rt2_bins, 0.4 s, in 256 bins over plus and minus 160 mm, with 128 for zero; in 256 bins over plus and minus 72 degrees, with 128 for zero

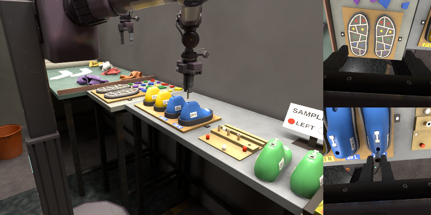R 450 -253 170, 0 0 -100, 0 -100 0, 13. L 482 358 328, 0 0 -100, 0 -100 0, 110. Base. Camera -178 -926 430, 55 76 -35, 81 -59 0

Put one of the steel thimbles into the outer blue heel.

0 128 127 126 129 128 128 255 128 128 128 128 128 128 0 128 128 128
